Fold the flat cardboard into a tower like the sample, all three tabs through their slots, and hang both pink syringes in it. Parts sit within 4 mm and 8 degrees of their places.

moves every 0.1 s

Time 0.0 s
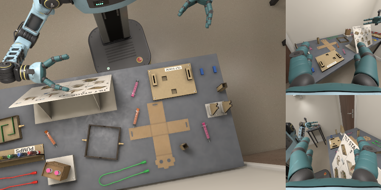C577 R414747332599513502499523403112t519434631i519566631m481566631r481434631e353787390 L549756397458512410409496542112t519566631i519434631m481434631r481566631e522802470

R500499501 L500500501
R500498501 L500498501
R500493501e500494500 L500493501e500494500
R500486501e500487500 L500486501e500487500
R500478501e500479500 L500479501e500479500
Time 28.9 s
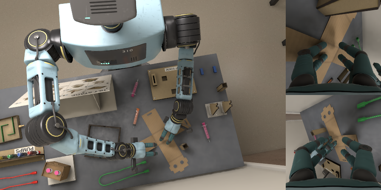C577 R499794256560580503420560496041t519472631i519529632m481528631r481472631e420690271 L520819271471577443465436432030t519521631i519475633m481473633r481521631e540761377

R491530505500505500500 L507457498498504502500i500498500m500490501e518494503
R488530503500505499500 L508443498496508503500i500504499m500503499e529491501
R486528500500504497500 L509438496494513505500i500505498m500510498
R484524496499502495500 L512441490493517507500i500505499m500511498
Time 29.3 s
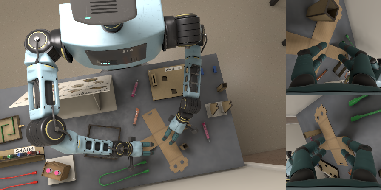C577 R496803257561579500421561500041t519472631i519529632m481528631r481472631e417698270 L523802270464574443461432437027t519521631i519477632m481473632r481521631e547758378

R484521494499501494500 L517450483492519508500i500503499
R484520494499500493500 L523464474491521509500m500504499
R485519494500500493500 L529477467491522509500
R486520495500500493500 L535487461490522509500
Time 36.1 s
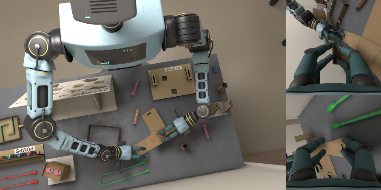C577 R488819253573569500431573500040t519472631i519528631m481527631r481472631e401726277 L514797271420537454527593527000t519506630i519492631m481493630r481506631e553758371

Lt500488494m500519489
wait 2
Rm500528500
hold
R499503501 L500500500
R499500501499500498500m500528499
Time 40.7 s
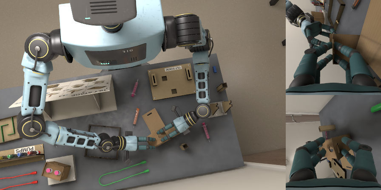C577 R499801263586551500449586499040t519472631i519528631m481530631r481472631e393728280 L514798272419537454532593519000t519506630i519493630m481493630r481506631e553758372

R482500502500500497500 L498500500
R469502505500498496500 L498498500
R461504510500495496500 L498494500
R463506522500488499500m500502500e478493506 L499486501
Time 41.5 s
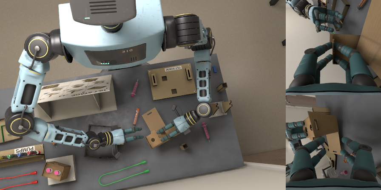C577 R485804274585550516451587490040t519472631i519528631m481527631r481472631e383725282 L514791272420538454533593519000t519506630i519493630m481493630r481506631e555757373

R499513558500486504500 L500473501
R509513556 L500480501
R518511553500496501500 L499487501
R527506544
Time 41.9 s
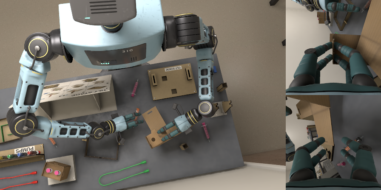C577 R485808292580553528450585482040t519472631i519528631m481527631r481472631e386727282 L514783272420538454533593519000t519506630i519493630m481493630r481506631e557756374

R532500535
R527490522501500499500 L500500500
R518481510502500497500 L500503500
R505475497504500494500 L499509501
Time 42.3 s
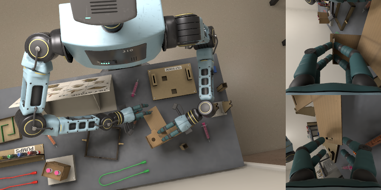C577 R494807302580552529451585482040t519472631i519528631m481527631r481472631e391730281 L514783272419538454532593519000t519506630i519493630m481492630r481506631e557756373

R497474486505500491500 L499515501
R494479476506500489500e485502507 L498522501
R496484468506500487500e490507508 L498526501t500489495
R500491463506500488500i500497499 L499529501
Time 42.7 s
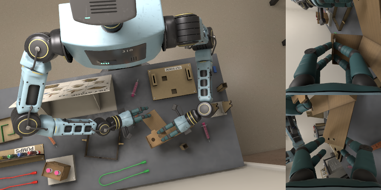C577 R494800296585542532459591488042t519472631i519531631m481527631r481472631e387729283 L514788272419537454532593519000t519506630i519492630m481492631r481506631e556757373

R504496460505500490500i500496499 L500528501
R508499462 L500524501
R510500466i500496499 L499518502
R510500474 L499511502
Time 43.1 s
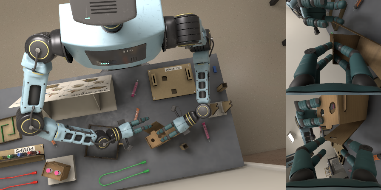C577 R496799284588534534467594492041t519472631i519529631m481527631r481472631e390732283 L514796272419537454532593519000t519506631i519493630m481492631r481506631e553758372

R508498480i500497500
R505498487 L500502501
R504498491
Ri500497500
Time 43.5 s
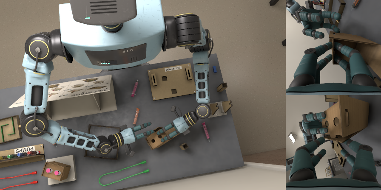C577 R498798279588533534467594492041t519472631i519529631m481527631r481472631e394732282 L514798271420537453532593519000t518506631i519493630m481492630r481505631e553758371

hold
hold
Ri500496500
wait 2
R500499501
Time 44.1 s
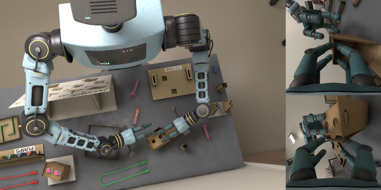C577 R498798279588534534467594493041t519472631i519529631m481527631r481472631e394732282 L514798271420537453532593519000t518506631i519493630m481492630r481505630e553758372

R498499503
R497499506499500499500i500495499
R496499508 L498501502
L499501500
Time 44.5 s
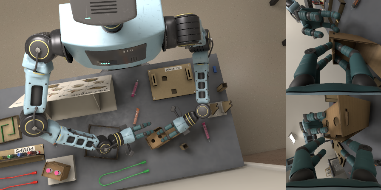C577 R497798280588533533467594492040t519472631i519528631m481527631r481472631e393732282 L514798272420537453532593519000t518506631i519493630m481492630r481505630e553758372

R498500504 L500501498
R499500501 L501500497
R500500500 L501500497
Ri500499500 L501500498
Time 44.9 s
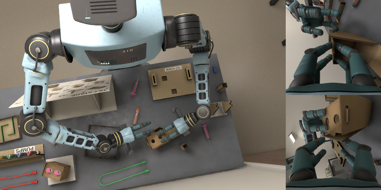C577 R497798280588533533468594492037t519472631i519525631m481527631r481472631e392732283 L514798271419537454532593519000t519506631i519493630m481492630r481506631e553759370

Ri500500501
Ri500501500
Ri500501500
Ri500501500
Ri500502500
hold
R500500500i500502500 L500500500
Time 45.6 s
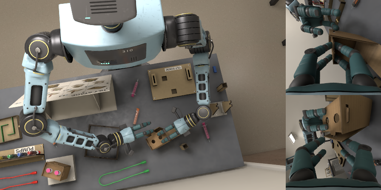C577 R497798280588533533468594492039t519472631i519527631m481527631r481472631e392732283 L514798270419537454532593519000t519506631i519493630m481492630r481506631e553759370

L500500499
R500499499 L501500499
R500499499i500501500 L501500498
Ri500501500
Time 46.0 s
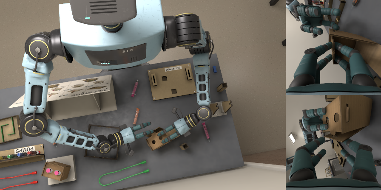C577 R497798280588533533468594492040t519472631i519528631m481527631r481472631e393732282 L515798270419537454532593519000t519506631i519493630m481492630r481506631e553759369

R500500500
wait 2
L500500501499500499500
R500499500
R501499499 L500500501498501499500t500488494m500518491r500477486
L499500501498501498500
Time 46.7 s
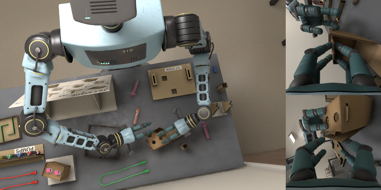C577 R497798280588533533468594492040t519472631i519528631m481527631r481472631e393732282 L515798270419537454533593519000t519506631i519493630m481492630r481506631e553759369

R501500499 L499500501498501498500
R500500499
L500501501498500499500
hold
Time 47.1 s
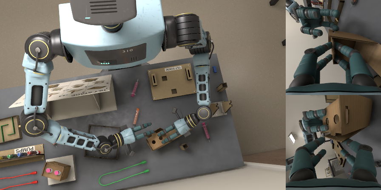C577 R498798279588533533468594492040t519472631i519528631m481527631r481472631e393732282 L515798270420538454534593517000t519506630i519492630m481492630r481506631e554759369

hold
Ri500500501
L499500500
hold
R499499501
R496499502 L498500499501500499500
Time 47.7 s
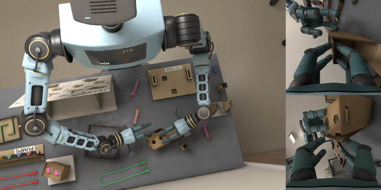C577 R498798279588533533468594492040t519472631i519528632m481527631r481472631e393732282 L515798270420537454534593516000t519506630i519492630m481492630r481506631e553759369

R491498504 L498499498502500498500
R482497504 L496499496504500496500
R475495502i500500499e480489501 L495498494506500495500
R470493495500500502500 L495498494506500495500
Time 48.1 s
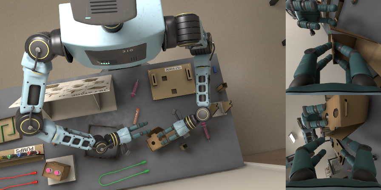C577 R492797280588533533468594492041t519472631i519529632m481527631r481472631e389731283 L514798268421542456537591521000t519506630i519492630m481492630r481506631e554759368

R471493488501500505500 L495498494506500495500
R479496479501501511500i500499499
R489501474502501517500
R497505469502502521500
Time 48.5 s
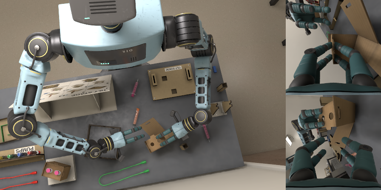C577 R486797274584543533457590494040t519472631i519528631m481527631r481472631e386724280 L513798267422547458540588525000t519506630i519492630m481492630r481506631e556759366

R501506467502502523500
R503507466501503524500
R504506468501503523500
R508505475500503520500
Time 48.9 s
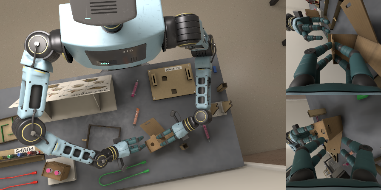C577 R487799264574559532438579497040t519472631i519528630m481527631r481472631e397715274 L513798267422547458540588525000t519506630i519492630m481492630r481506631e556758366

R512503485500502515500
R517503496
R519504504500500505500
R516506507500500502500
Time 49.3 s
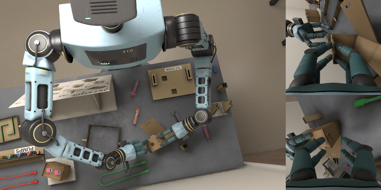C577 R492801261566569531428570498040t519472631i519528630m481527631r481472631e406711272 L513798267422547458540588525000t519506630i519492630m481492630r481506631e556758366

R512508507
R507509505
R504508504
hold
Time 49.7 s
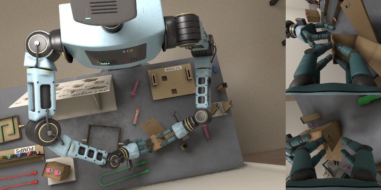C577 R494804263565569532428569498040t519472631i519528630m481527631r481472631e409713272 L513798267422547458540588525000t519506630i519492630m481492630r481506631e556758366

hold
hold
R498501501
R497501500
R495502498
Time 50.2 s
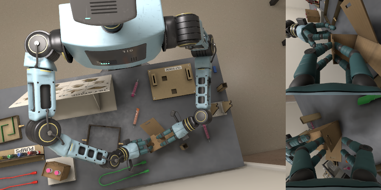C577 R494804263566569531428570498041t519471631i519528630m481527631r481472631e409714272 L513798267422547458540588525000t519506630i519492630m481492630r481506631e556758366

R493503497
R492504497t500502500
R491504497
R492503497
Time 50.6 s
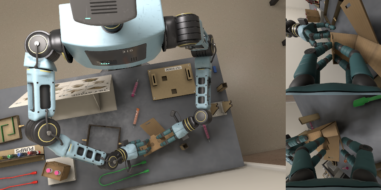C577 R492805262566569531428570498040t519471631i519528630m481527631r481472631e408714272 L513798267422547458540588525000t519506630i519492630m481492630r481506631e556759366

R494502498
R496501499
hold
hold
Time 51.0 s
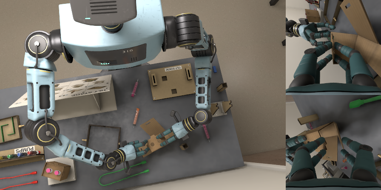C577 R491806261566569531428570498040t519472631i519528630m481527631r481472631e407715272 L513798267422547458540588525000t519506630i519492630m481492630r481506631e556758366

hold
R498498499 L499500501
R497497497500500499500 L499501501
R496496494499502496500 L500501500
R496497492497504493500
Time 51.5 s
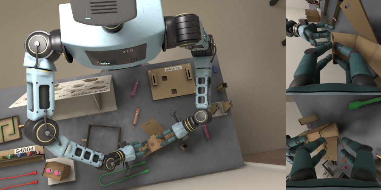C577 R490805260566568531429570498039t519473631i519528630m481527631r481472631e407715273 L513798267422547458540588525000t519506630i519492630m481492630r481505631e556758366

R497498492495508488500t500499500 L500501499
R499499492493512484500 L500501499499500499500
R499499492492514482500 L500501498
R499499492491515481500 L500501498499501499500
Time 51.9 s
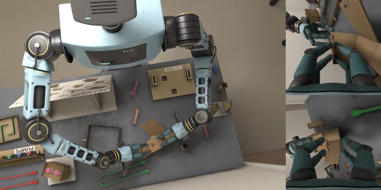C577 R490805257578559520440580500040t519472631i519528630m481528631r481472631e398721276 L514798266422547457540588524000t519506630i519492630m481492630r481505631e556759365

R500499492491515482500i500500501m500501501 L501501499499501499500
R502499494491515484500 L501501499499501499500
R505498497493512489500
R509497502 L500500500
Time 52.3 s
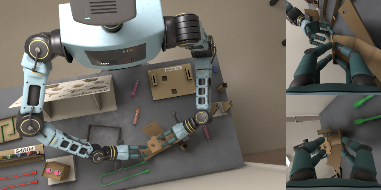C577 R491804254589546503454589501041t519472631i519528631m481528631r481472631e390732283 L514798266422547458541588523000t519506630i519492630m481492630r481505631e556759365

R511496505498504498500
R510497506499502501500
R507497505
hold
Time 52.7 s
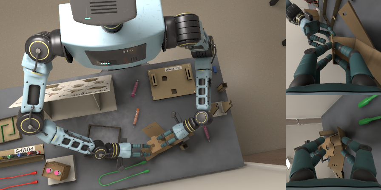C577 R494803256589545499455589501040t519472631i519528631m481529631r481472631e390733284 L514798266423547458541588523000t519506630i519492630m481492630r481505631e556759365

L499499501
hold
R500500501
hold
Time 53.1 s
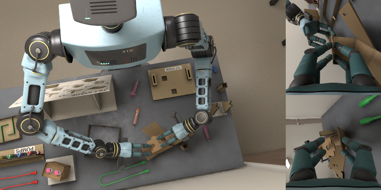C577 R495803256589545498455589501040t519472631i519528631m481529632r481472631e390733284 L514798266423547458541588523000t519506630i519492630m481492630r481505631e556759365

hold
R500499501500497500500
R499499501500493500500m500499499 L500500500
R498500501500489500500 L500500499
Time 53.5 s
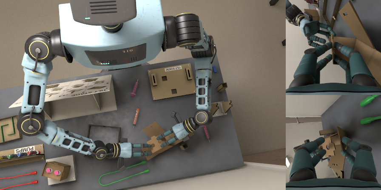C577 R495803256589545501455589499041t519472631i519528631m481528631r481472631e391732283 L514798266423547458541588523000t519506630i519492630m481492630r481505631e556759365

R498501501500486501500 L501500498
R499501502500485500500 L501500497
R500501502500486500500 L502500496
R500502502500487500500 L502500496
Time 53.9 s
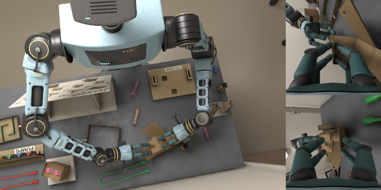C577 R494804257588545515455589492040t519472631i519528631m481528631r481472631e395731281 L515798264422547458541588523000t519506630i519492630m481492630r481505631e556759364

R501502502500488501500 L502500495
R502502502500490501500 L502500495
R504502503500492501500 L502500495
R505502504499493501500 L502500495499500499500
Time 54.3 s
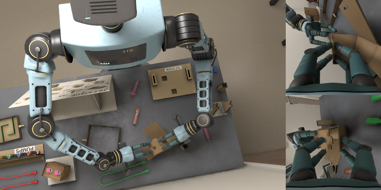C577 R495804257585546525456589487040t519472631i519528631m481528631r481472631e400731280 L515798263422547458541588523000t519506630i519492630m481492631r481505631e556759362

R506501504499494501500 L502500496
R506500504 L502500497
R505499503500497501500
hold
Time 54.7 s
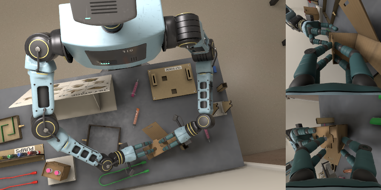C577 R497805258584547528456588485040t519472631i519528631m481528631r481472631e403731279 L516798262423547458541588522000t519506630i519492630m481492630r481505631e557759361

hold
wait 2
R500499501i500500499 L499499500
R500498501500500499500 L500499499500500500500
R501497502500500498500
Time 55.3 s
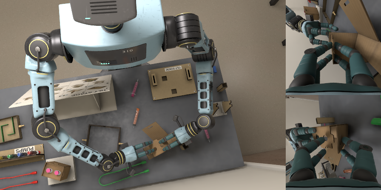C577 R497804258583547529456588485041t519472631i519529631m481528631r481472631e404731279 L516798261423547458541588522000t519506630i519493630m481492630r481505631e557759361

R502496502501500497500 L500500499501500501500
R502496502i500499500 L500500499
R502497502501500498500
R501498502i500499501
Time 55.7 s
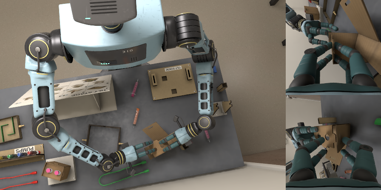C577 R498803259585545529458589485041t519472631i519529631m481528631r481472631e404731279 L516798261422547458541588523000t519506630i519493630m481492630r481505631e557759360

R500499502500500499500
hold
Ri500499500
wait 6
R500498502
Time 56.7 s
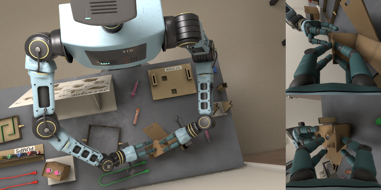C577 R498803259585544529458590485040t519472631i519528631m481528631r481472631e404732280 L516798261422547458541588523000t519506630i519493630m481492631r481505631e557759360

R502497503
R503496503
R504496504500501500500
R505495504
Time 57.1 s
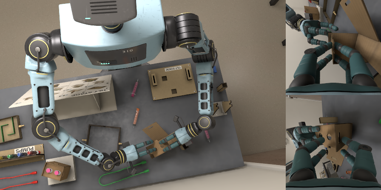C577 R499802260585544529458590486040t519472631i519528631m481528631r481472631e404731279 L516798261422547458541588523000t519506630i519493630m481492631r481505631e557759360

R506495505i500499499
R505495504500501500500
R504496504
hold
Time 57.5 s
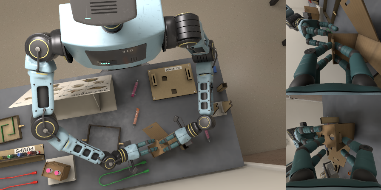C577 R501801261585544528458590486041t519472631i519529631m481528631r481472631e403730279 L517798261422547458541588523000t519506630i519493630m481492630r481505631e557759360

hold
hold
Ri500497500
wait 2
R496501501i500496500 L499499500
R492503501
R485505505500500499500i500496500 L499497500
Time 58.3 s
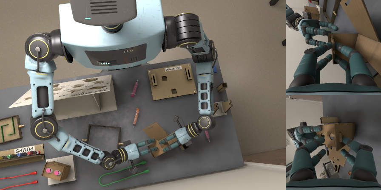C577 R500801261585544528458590486041t519472631i519528631m481528631r481472631e403730279 L517798261422547458541588523000t519506631i519493630m481492630r481505631e557759360

R479507510501500498500i500497500 L499496501
R474509520502499497500i500501500 L499495503
R472510530503499496500 L498496505
R472509537504499495500e472508513 L498497507
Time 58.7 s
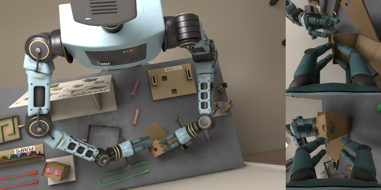C577 R494804265586542529460591487039t519472631i519527631m481528631r481472631e396732282 L516797261422547458541588523000t519506631i519493630m481492631r481505631e557759360

R472509541504499494500 L497498509500499500500
R476509542504499495500 L497498511
R480508542503499496500 L497499512
R487507542 L497499512
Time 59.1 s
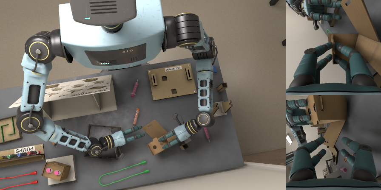C577 R486807278588536531465593491040t519472631i519528631m481528631r481472631e387735287 L516796264423547457541588523000t519506631i519493630m481492631r481505631e557758363

R493506541 L497499512500499500500
R501502535 L498499509
R508498529 L498500507
R516493523
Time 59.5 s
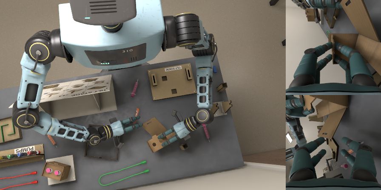C577 R485808289588535531466594491040t519472631i519528631m481528631r481472631e383737290 L515796267423547457540588524000t519506631i519493630m481492631r481505631e557758366

R520491518
R520489512
R517489507
R512489499501500499500
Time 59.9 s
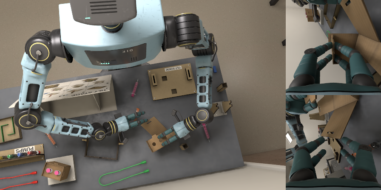C577 R491805293588535532466594491040t519472631i519528631m481528631r481472631e385737289 L515797267423547457540588524000t519506631i519493630m481492631r481505631e557758367

R509489491
R508488481e510493490 L500501501
R509488473500500499500e513492488 L500502501
R510489469e516492487 L500503501
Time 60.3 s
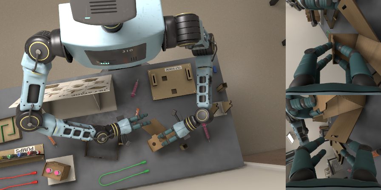C577 R494802289588534532467594492040t519472631i519528631m481528631r481472631e387736287 L515797267423547457540588524000t518506631i519493630m481492631r481505631e557758367

R511490468500500499500 L499503501
R511492472 L499503501
R509493476
R507495482
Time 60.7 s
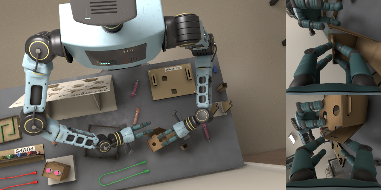C577 R497799280589533533468594492040t519472631i519528631m481528631r481472631e392734284 L515798267423547457540588524000t518506631i519493630m481492631r481505631e556758367

R506496486
R504498490
R503498493
R502499496
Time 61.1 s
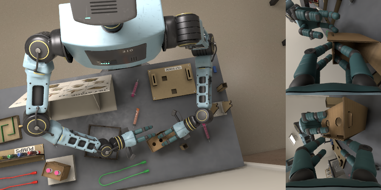C577 R499798276589533533468594492041t519472631i519528631m481528631r481472631e395733283 L515798267423547457540588524000t518506631i519493630m481492631r481505631e556758367

hold
hold
hold
R497497502501501500500t500494500i500506500m500507500r500494500
R495495503503502501500t500482500i500521500m500519501r500482500
